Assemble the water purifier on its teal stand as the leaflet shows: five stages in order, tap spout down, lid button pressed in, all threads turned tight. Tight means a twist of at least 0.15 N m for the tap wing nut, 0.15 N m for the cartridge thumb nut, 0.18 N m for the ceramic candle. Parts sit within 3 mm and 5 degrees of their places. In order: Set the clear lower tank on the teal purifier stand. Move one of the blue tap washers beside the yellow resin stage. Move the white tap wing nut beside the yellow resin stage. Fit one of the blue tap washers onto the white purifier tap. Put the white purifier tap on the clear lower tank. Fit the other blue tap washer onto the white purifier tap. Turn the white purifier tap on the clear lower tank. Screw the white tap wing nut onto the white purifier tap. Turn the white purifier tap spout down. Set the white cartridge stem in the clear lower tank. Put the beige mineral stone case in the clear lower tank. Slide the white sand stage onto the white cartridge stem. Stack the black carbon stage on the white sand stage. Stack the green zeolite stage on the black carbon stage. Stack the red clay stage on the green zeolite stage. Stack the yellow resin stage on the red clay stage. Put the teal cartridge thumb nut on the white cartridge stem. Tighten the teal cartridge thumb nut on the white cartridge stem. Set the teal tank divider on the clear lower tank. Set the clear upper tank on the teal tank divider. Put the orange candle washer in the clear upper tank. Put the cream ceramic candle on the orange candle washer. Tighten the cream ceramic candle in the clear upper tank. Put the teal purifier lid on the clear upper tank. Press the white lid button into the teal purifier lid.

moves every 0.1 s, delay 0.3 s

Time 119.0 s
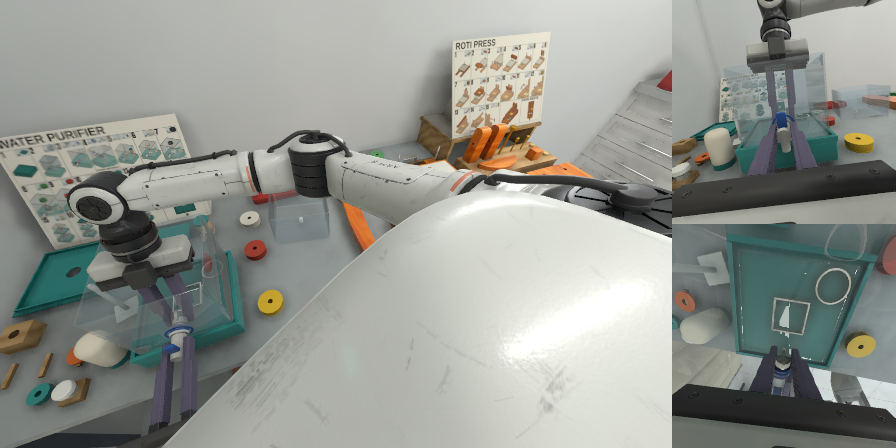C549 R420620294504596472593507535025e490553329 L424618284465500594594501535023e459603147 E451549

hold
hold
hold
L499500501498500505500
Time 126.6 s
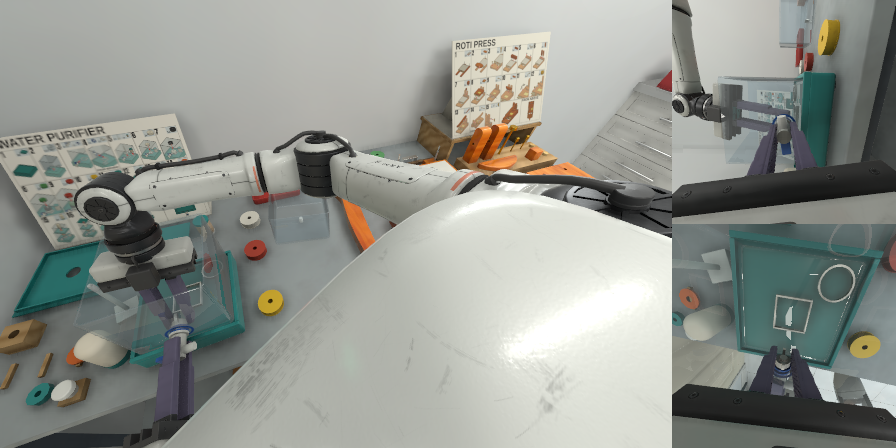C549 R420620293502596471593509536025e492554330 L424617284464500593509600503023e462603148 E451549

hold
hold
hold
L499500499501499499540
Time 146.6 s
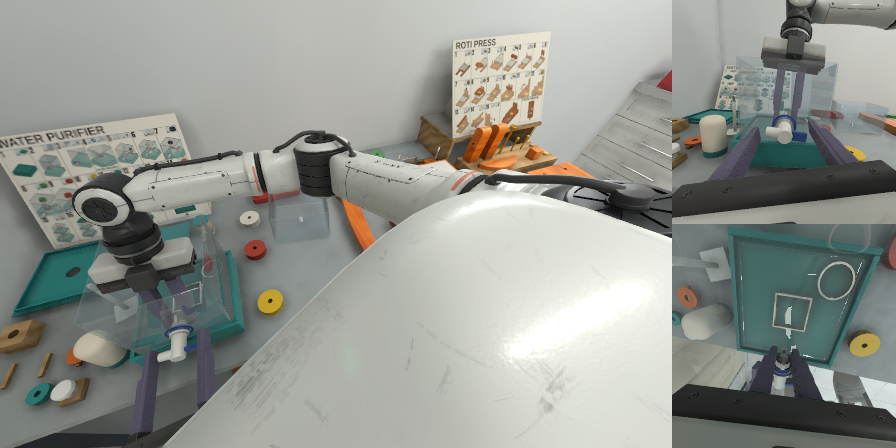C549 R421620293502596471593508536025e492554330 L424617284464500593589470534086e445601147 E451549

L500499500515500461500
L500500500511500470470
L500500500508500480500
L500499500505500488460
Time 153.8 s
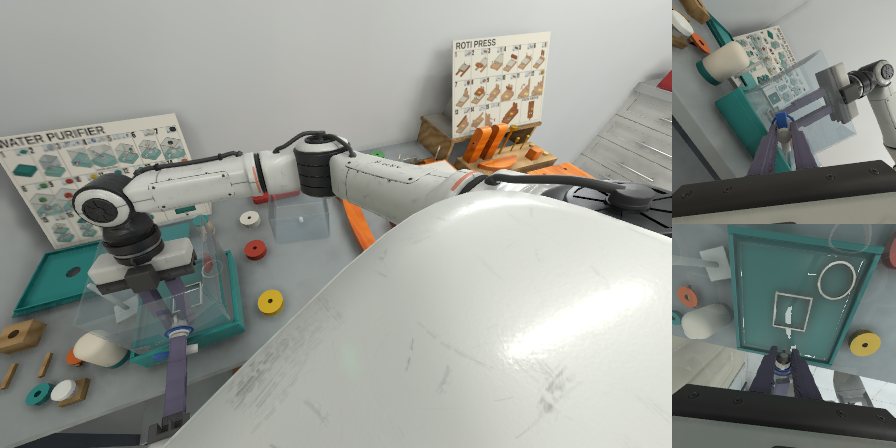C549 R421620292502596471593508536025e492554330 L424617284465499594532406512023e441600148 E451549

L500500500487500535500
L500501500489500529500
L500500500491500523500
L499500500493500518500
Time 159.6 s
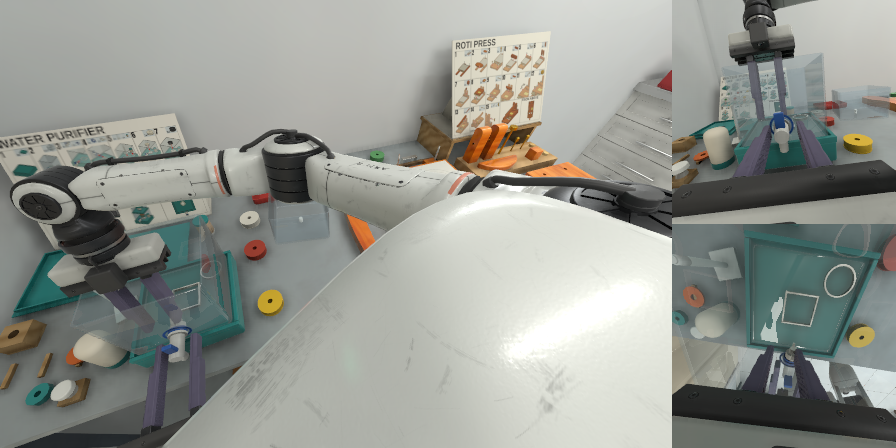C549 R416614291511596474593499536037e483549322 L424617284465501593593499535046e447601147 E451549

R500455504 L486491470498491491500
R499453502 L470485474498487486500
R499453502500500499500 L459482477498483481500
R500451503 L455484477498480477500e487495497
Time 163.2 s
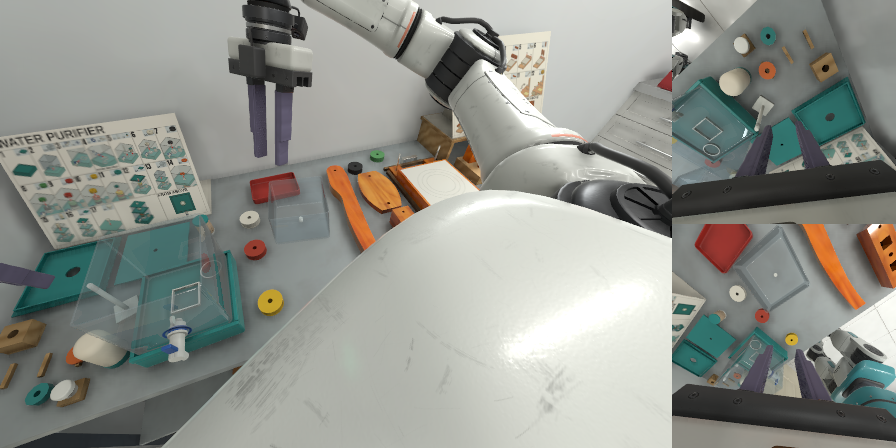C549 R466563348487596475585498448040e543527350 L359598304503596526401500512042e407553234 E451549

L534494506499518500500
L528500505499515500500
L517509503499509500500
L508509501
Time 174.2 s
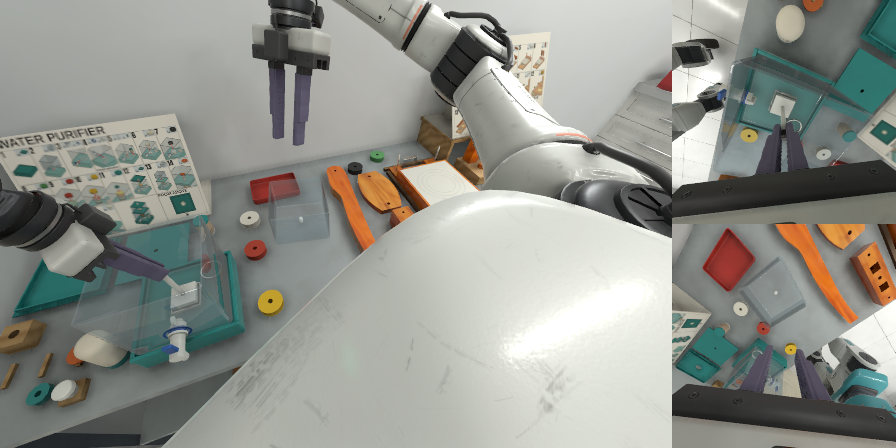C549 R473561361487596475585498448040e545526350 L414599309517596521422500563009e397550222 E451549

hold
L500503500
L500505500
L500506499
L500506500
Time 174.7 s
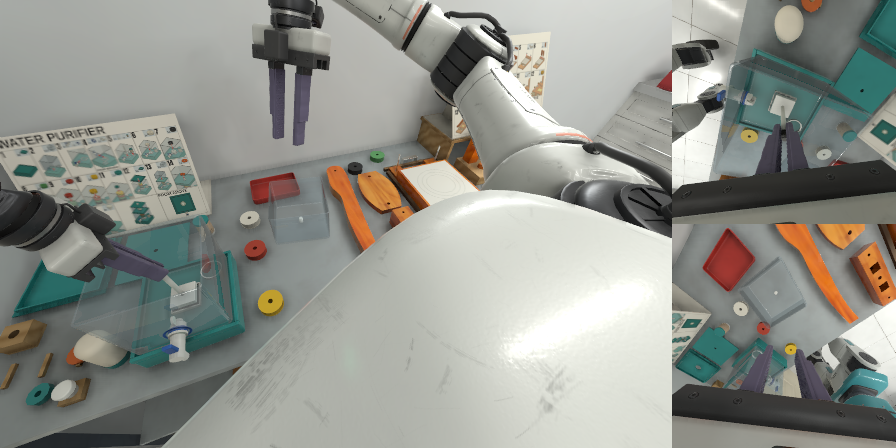C549 R473561361487596475585498448040e545526350 L414599309517596520423500563009e397550222 E451549

hold
L501501500
hold
hold
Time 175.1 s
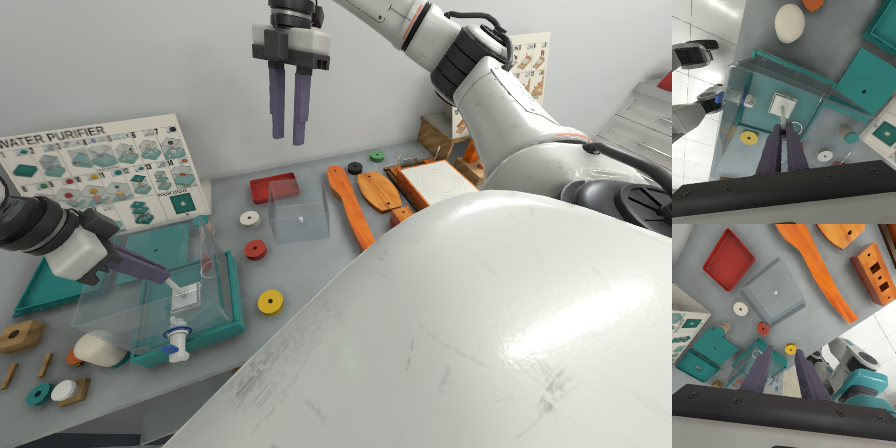C549 R473561361487596475585498448040e545526350 L414601309517596520423500563009e397552221 E451549

L500501500499500500521
hold
hold
hold
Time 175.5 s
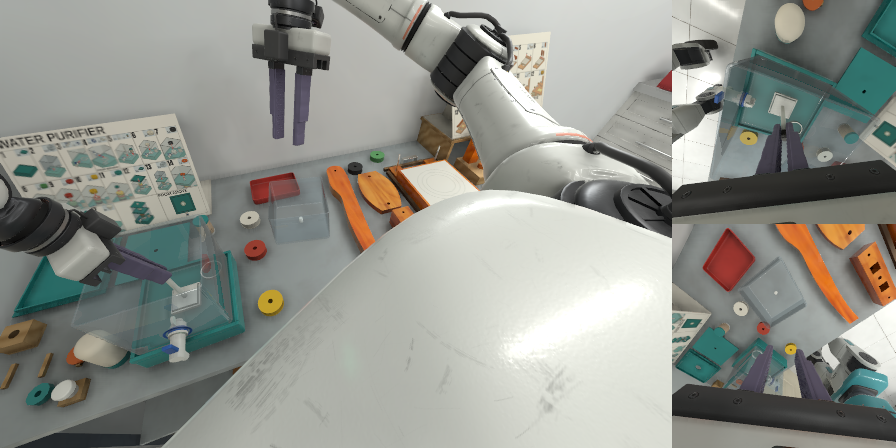C549 R473561361487596475585498448040e545526350 L414601309517596521423500563009e397552221 E451549

L500497500
L500487500
L500474500
L500461500
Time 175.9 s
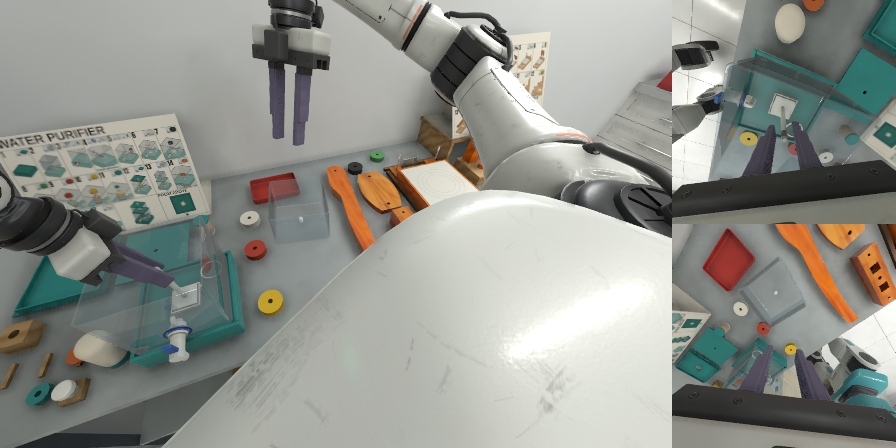C549 R473561361487596475585498448040e545526350 L414601309517597520422501563030e397552222 E451549

L500455500
L500459500
L501469500500500500500
L500484500
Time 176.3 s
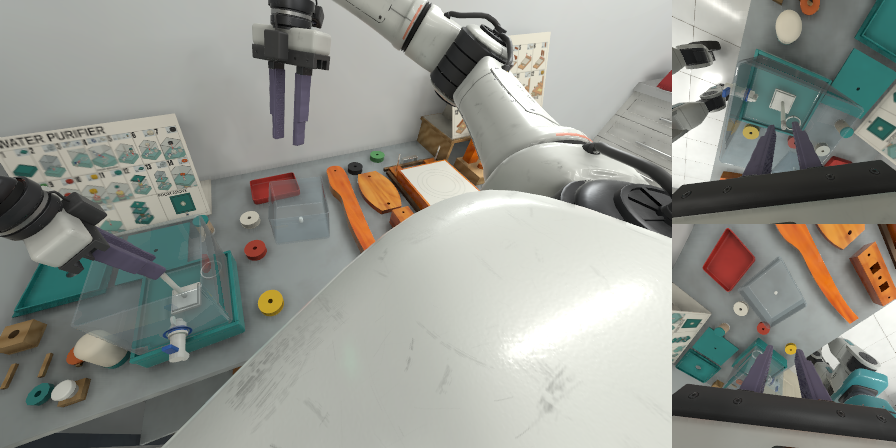C549 R473561361487596475585498448040e545526350 L414591309517597520423500563030e397547223 E451549

L500495500
hold
hold
hold
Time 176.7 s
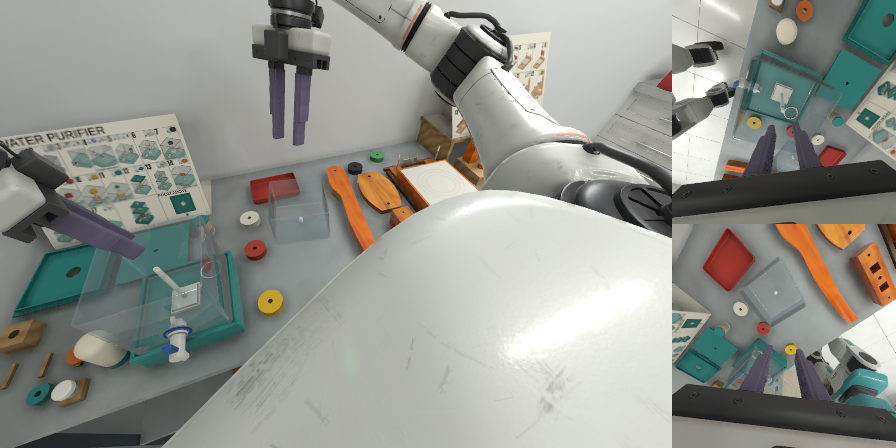C549 R473561361487596475585498448040e545526350 L414577309517597520422500563030e397540225 E451549

hold
L500501500
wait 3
B500500504
B500500513
B500500527
R499500499 L498500499 B500500541
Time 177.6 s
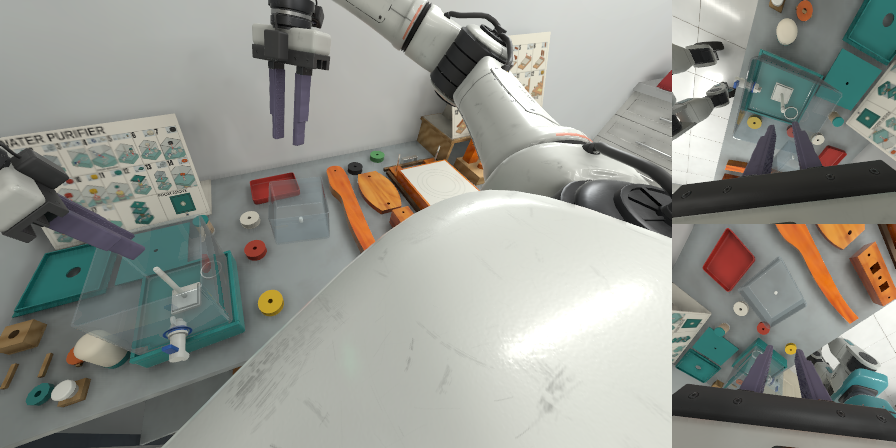C549 R473561361487596475585498448040e545526350 L414577309517597520423500563030e397540225 E451549

R498500499 B500500553
L499500499 B500500562
B500500568
B500500572
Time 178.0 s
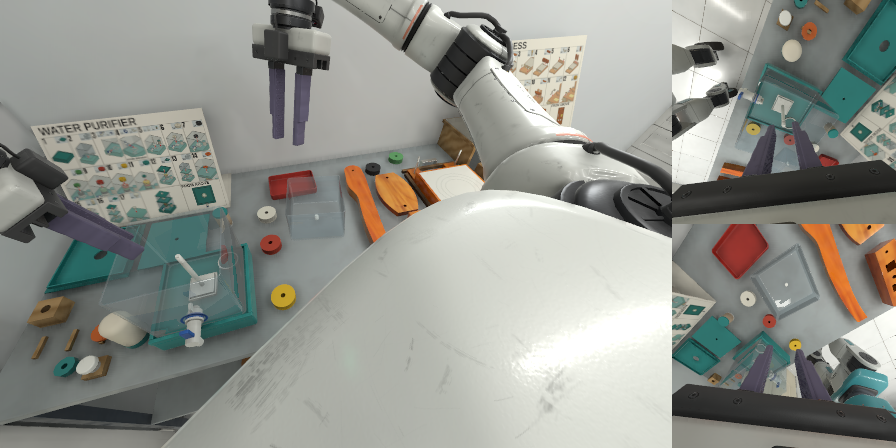C549 R473561361487596475585498448040e547526349 L414577308517597520423500563030e397540227 E451549

L500500499 B500500572
B500500569
L500500500 B500500563
R500500500 B500500555
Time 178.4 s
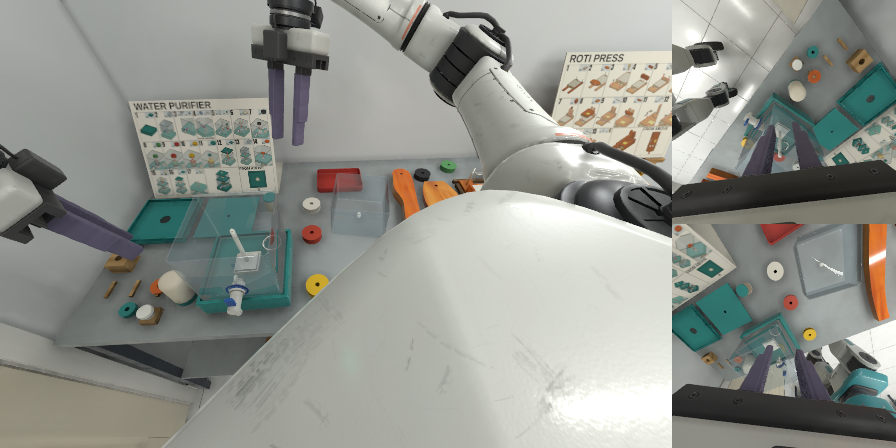C549 R472561361487596475585498448040e548526349 L414577308517596520423500563030e397540228 E451549

L501500501 B500500545
B500500532
R501500500 B500500518
R502500501 L501500501
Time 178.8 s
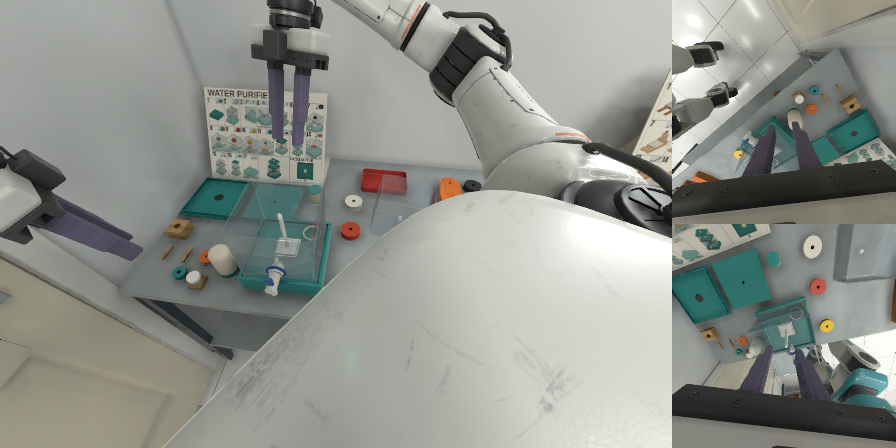C549 R472561361487596475585498448040e547526350 L414578308517596520423500563030e397540227 E451549

R502500501500500500500
L501500501
L500500500
hold
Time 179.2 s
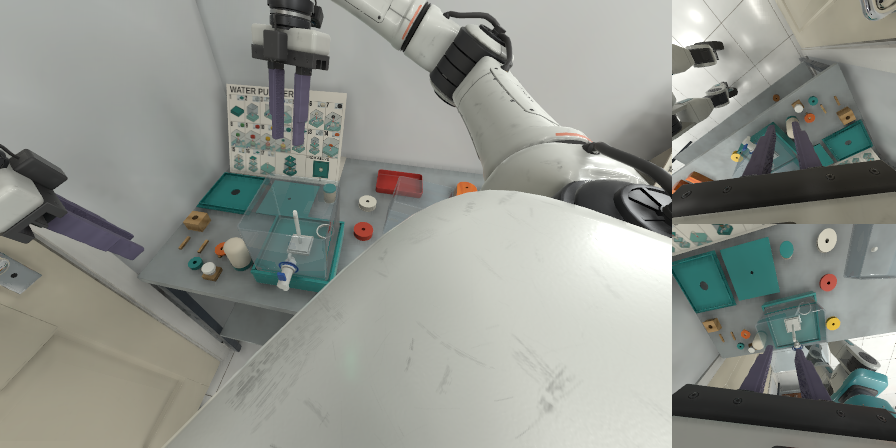C549 R473561361487596475585498448040e544526350 L414578309517596520423500563030e397540225 E451549

hold
hold
R504512509500505500503
R509524520500509500506
R514534528500513500500
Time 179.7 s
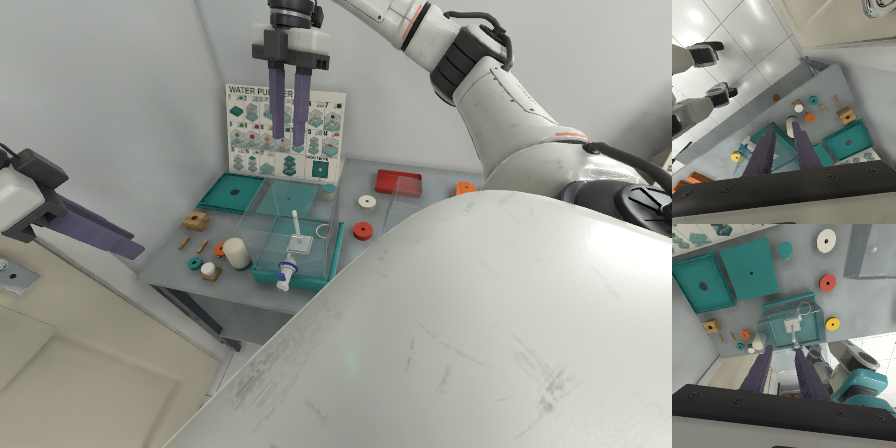C549 R473561361487596475585498448040e544526350 L414578309517597520423500563030e397540225 E451549

R515539532501515500510
R516541533501516500500
R516541533501516500504
R516541534502516500500
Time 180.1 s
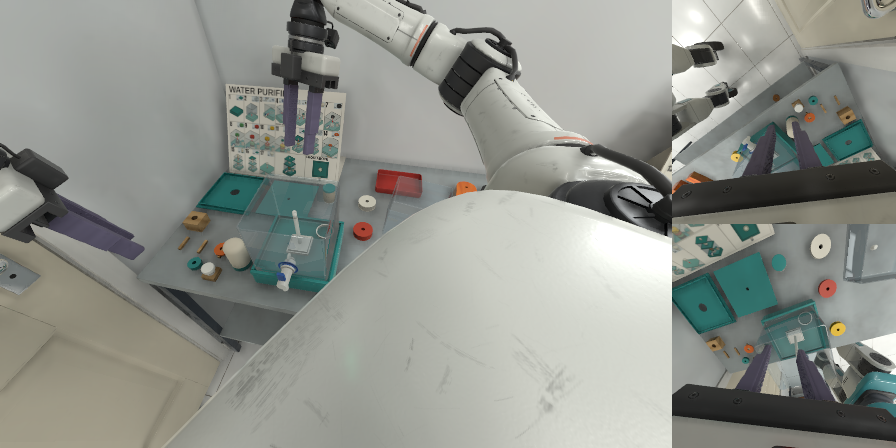C549 R477572371484596477576498436050e549530350 L414577309517597520423500563030e397540225 E451549

R516541534502516500504
R515540533501516500500e504509499
R516540534501516500504e502506499
R516540533502516500500e498509501
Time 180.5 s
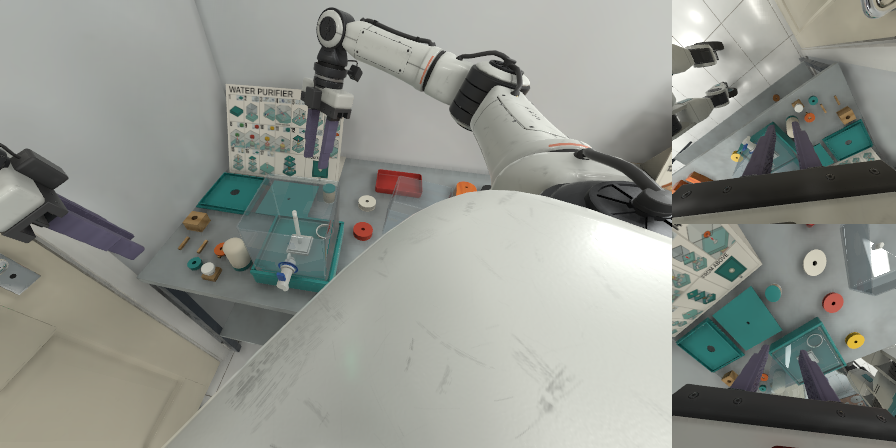C549 R484591385479596483559499419058e555536349 L414578309517597520423500563030e397540225 E451549

R514538529502514500500
R509531519501509500500
R504523509501505500500
R501512504
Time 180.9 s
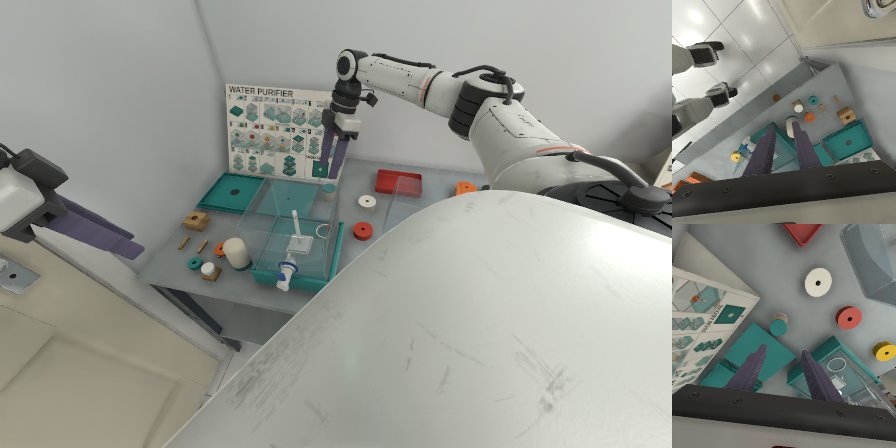C549 R491608400476596490538499407062e555540349 L414578309517597520423500563030e397540225 E451549

hold
R500500500
hold
R500502499
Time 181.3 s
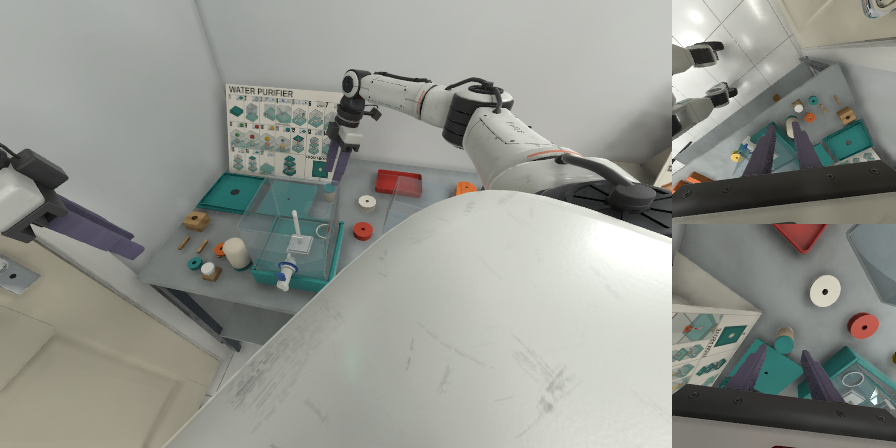C549 R493617404475597492531500405062e554543349 L414578309517597520423500563030e397540225 E451549

R499508499
R499515500499500499500
R499523500
R499528500500500500500
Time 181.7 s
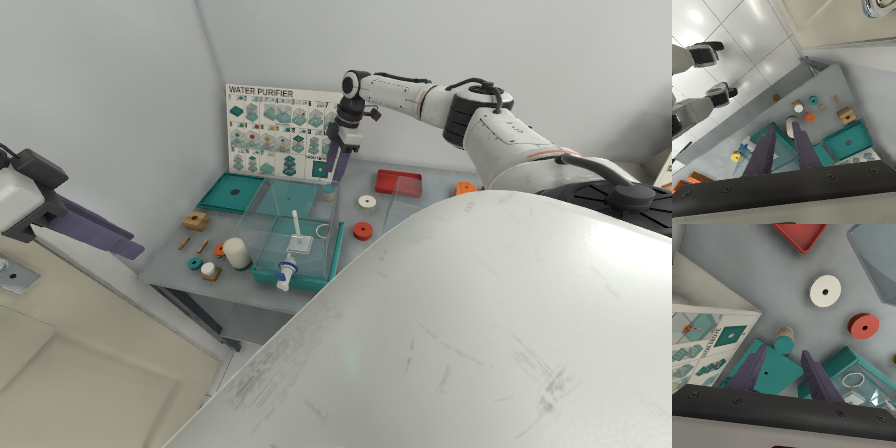C549 R493617404475597492531500405062e554544349 L414578309517597520423500563030e397540225 E451549

R500524500
R500516500
R500508500
hold
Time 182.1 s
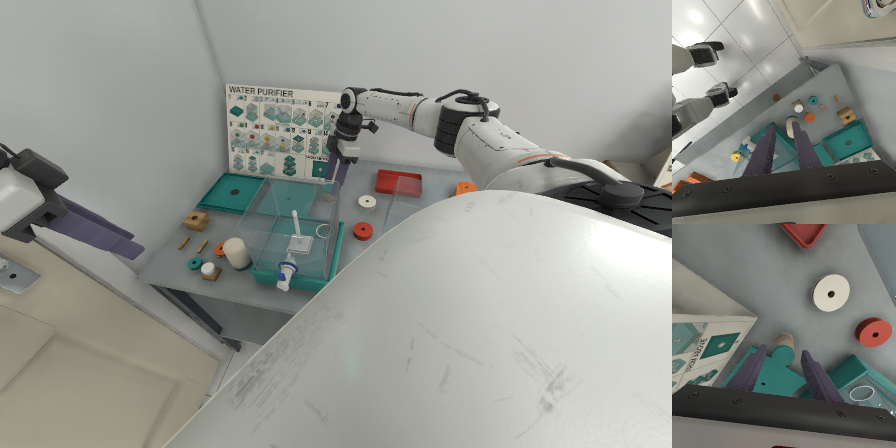C549 R492628403476597491531499405062e551547349 L414578309517597520423500563030e397540225 E451549

hold
R500500500500500500460
R500500500500500500460
R500500500500500500460
R500500500500500500460
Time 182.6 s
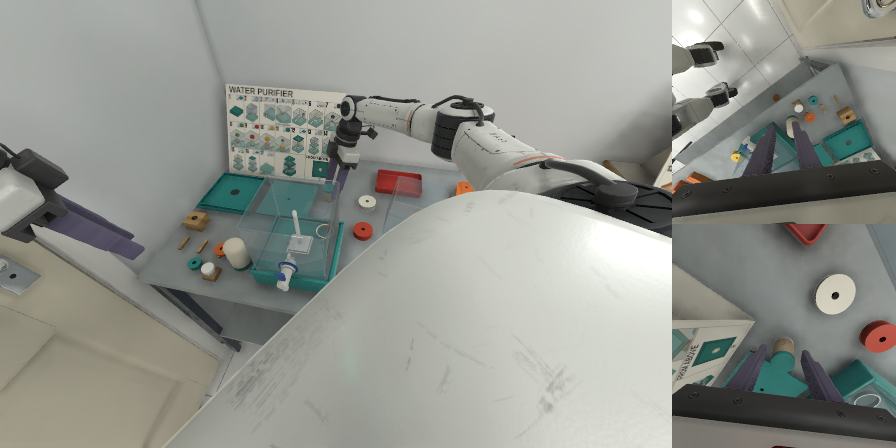C549 R492631403476597492531500405062e550549349 L414578309517597520423500563030e397540225 E451549

R500500500500500500490
R500500500500500500490
R500500500500500500490
hold
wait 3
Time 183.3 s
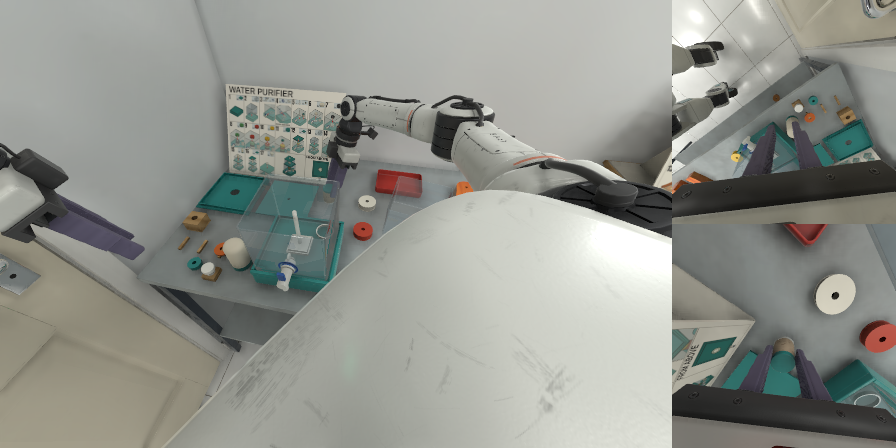C549 R492631403476597491531499405041e550549348 L414578309517597520423500563030e397540225 E451549

R500490500
R500480500
R497470502500504500500
R495465504500510500500
R491467507500517500500e503485502
R488472509500522500500e498486503
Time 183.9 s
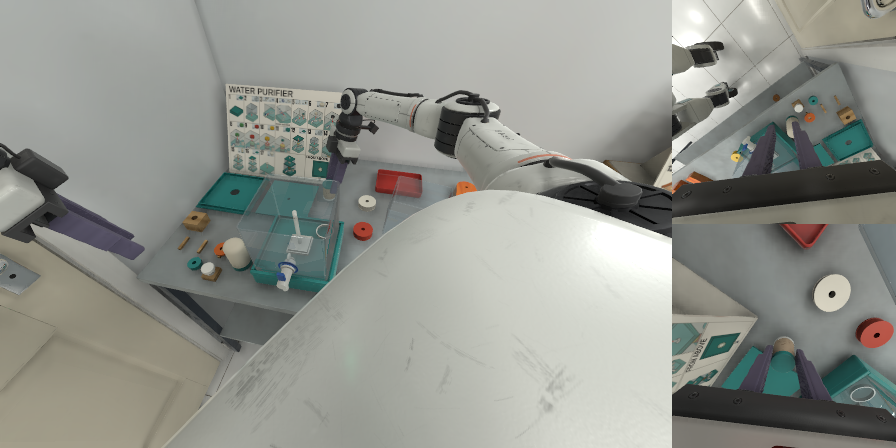C549 R492627404476597492531500405041e551548349 L414578309517597520423500563030e397540225 E451549

R483472512500528500500
R481469513500533500500
R482466514500535501500
R483466513500535501500
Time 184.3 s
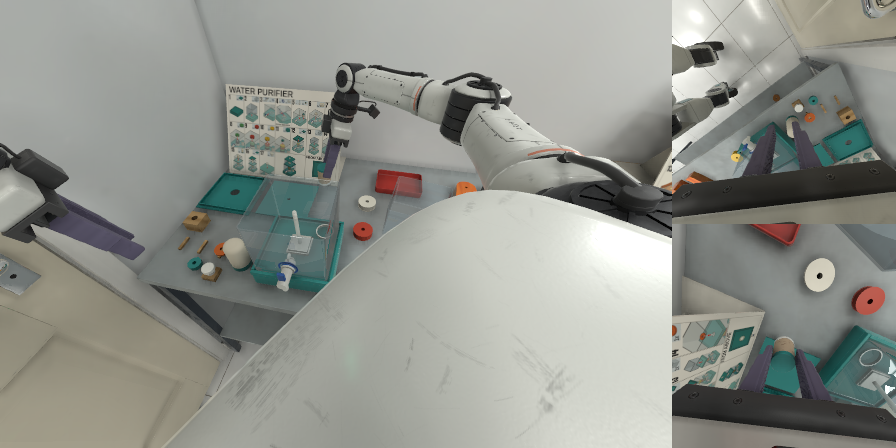C549 R488612407475597499503500400041e552542349 L414578309517597520423500563030e397540225 E451549

R484468510500535500500
R486470507500535500500
R488471501500535500500e487485501 Le500501500
R491473496500535500500
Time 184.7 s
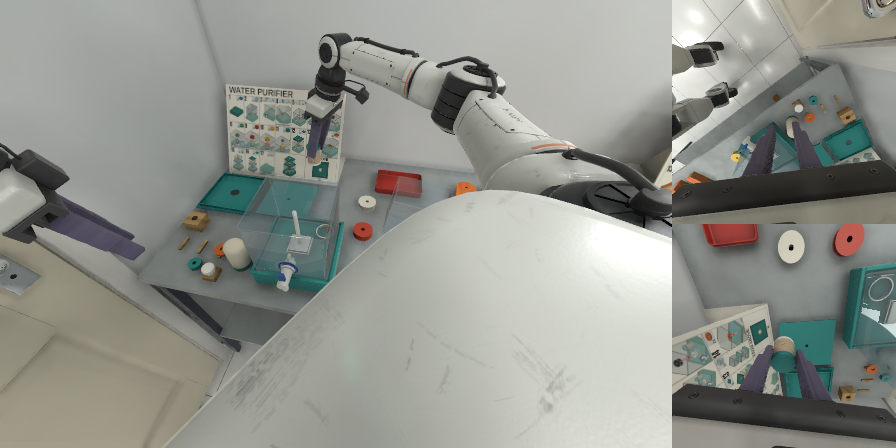C549 R480597413477597512452500412041e548537350 L414578309517597520423500563030e397540225 E451549

R495475488500535500500
R498477481500535500500
R503480472500535500500
R506482464499535501500
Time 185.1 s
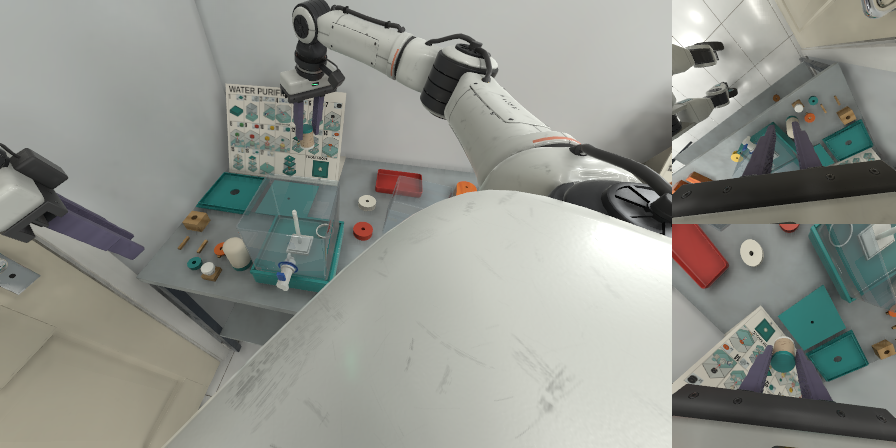C549 R475584412487597522414500449041e542531351 L414577309517597520423500563030e397540225 E451549

R510485457499534501500e510492499
R513488451499534500500
R514490448499534500500
R513489447499533500500e504493499
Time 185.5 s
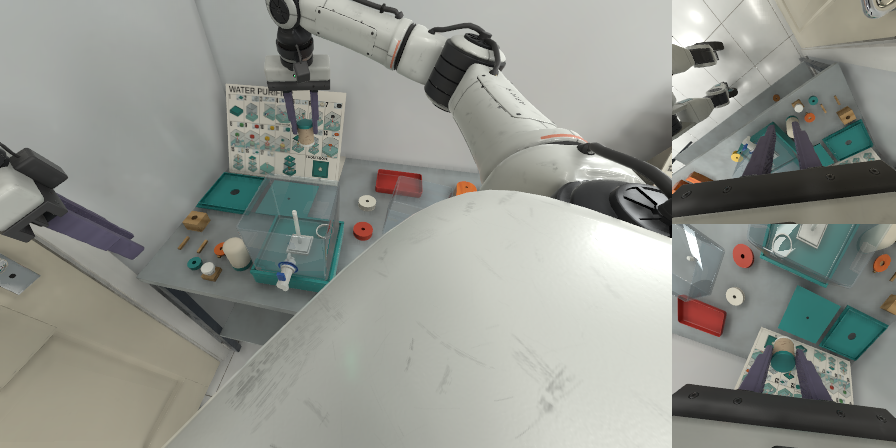C549 R477576399499596526400499499041e543528351 L414577309517597520423500563030e397540225 E451549

R513489448498533500500e502484498
R513490449498532500500e502479497
R511493456498527500500e501481497
R509499464498522500500e501484497
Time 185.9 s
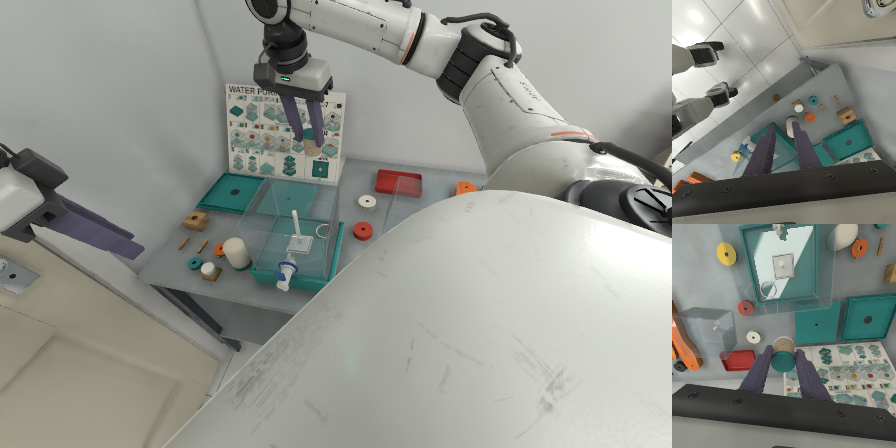C549 R482571377512596524412499548041e547525350 L414577309517597520423500563030e397540225 E451549

R507514474498516500500e503488497
R505528482499511500500e503498499
R502538491499506500500e502506501
R500542497
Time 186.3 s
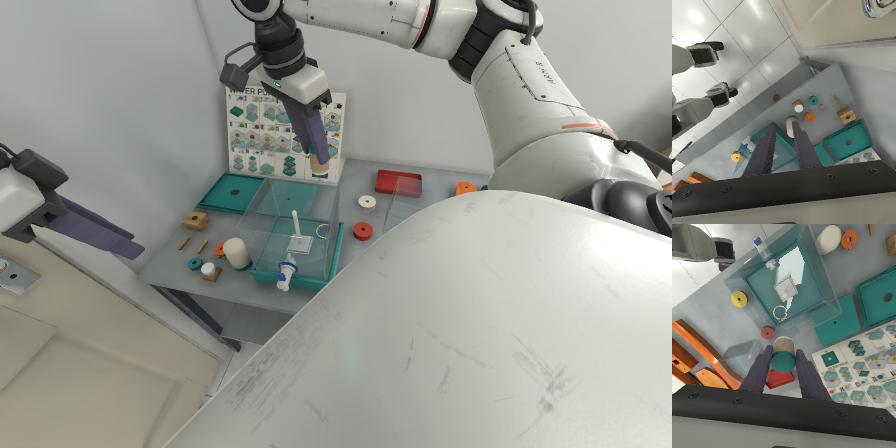C549 R487569361519597518434499575041e548518349 L414578309517597520423500563030e397540225 E451549

R500543500
R500543500
R500543500
R500542499
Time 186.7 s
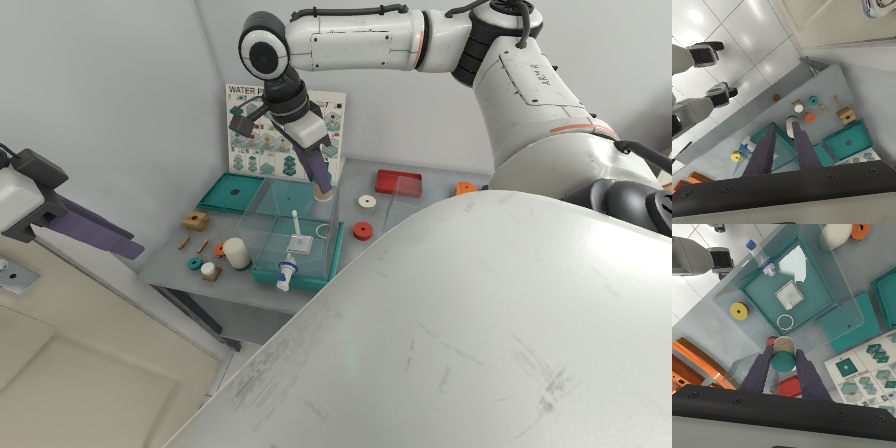C549 R488586356521597515442500581041e549519349 L414578309517597520423500563030e397540225 E451549

R500537499
R500530500
R500516500
R500505500
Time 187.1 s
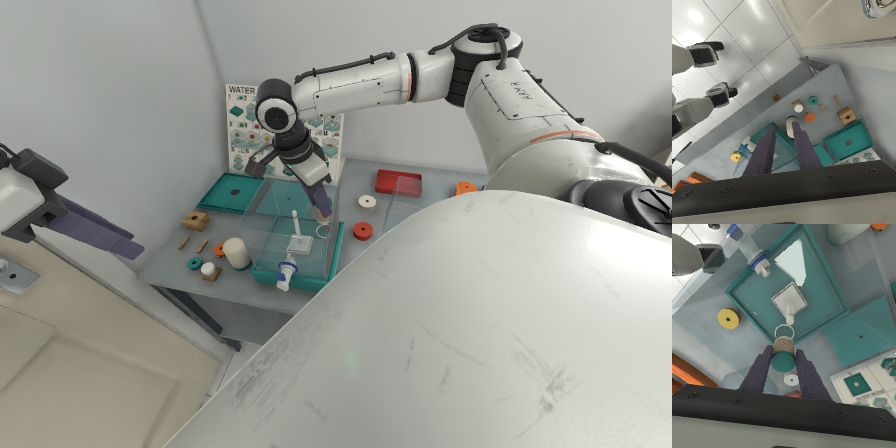C549 R488605356521597515442500581041e548526350 L414578309517597520423500563030e397540225 E451549

hold
hold
R500505499
R500509498501500500500
R500507499
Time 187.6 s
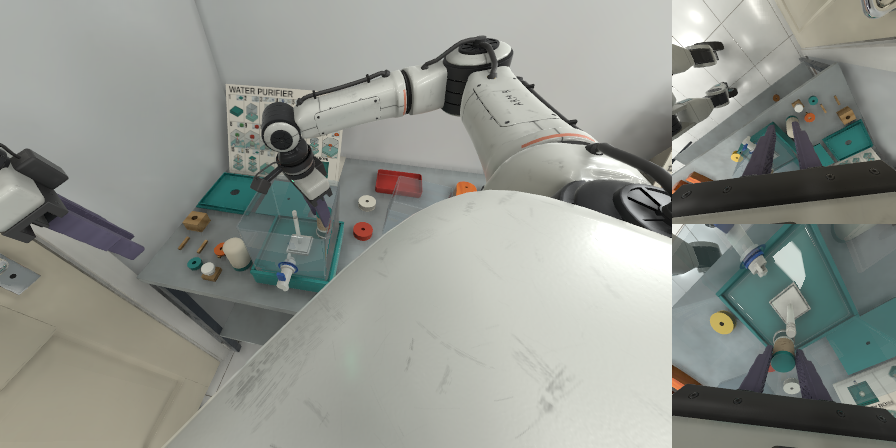C549 R488612356521597515442500581041e547530350 L414577309517597520423500563030e397540225 E451549

hold
R500500500
hold
hold
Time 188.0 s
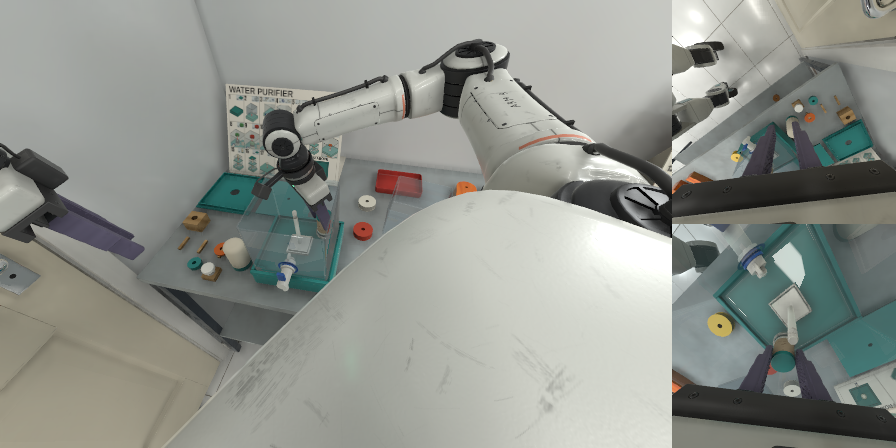C549 R488614356521597516442499581041e547531350 L414578309517597520423500563030e397540225 E451549

R500503500
R500506500
R500507500
R499506500
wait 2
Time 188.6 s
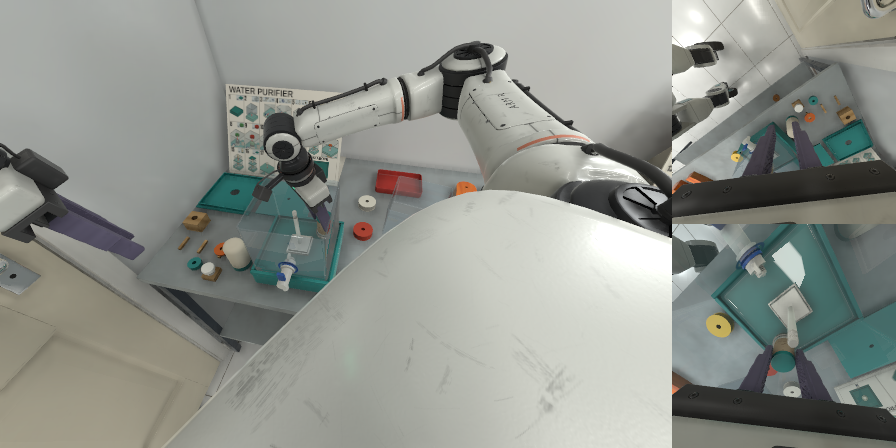C549 R488616356521597516442499581041e546531351 L414578309517597520423500563030e397540225 E451549

hold
hold
hold
hold
R500500501500500500510
R500500501500500500505
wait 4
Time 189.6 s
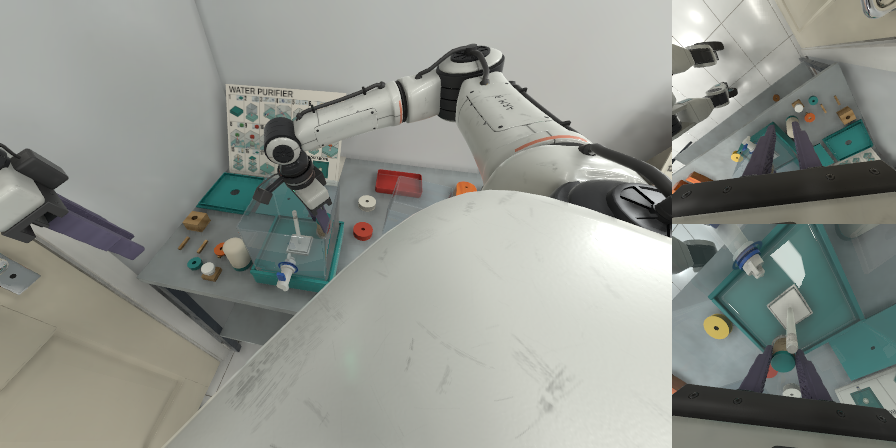C549 R488617356521597516442499581041e546532351 L414578309517597520423500563030e397540225 E451549

R500495499
R500484499
R500473499
R500463499
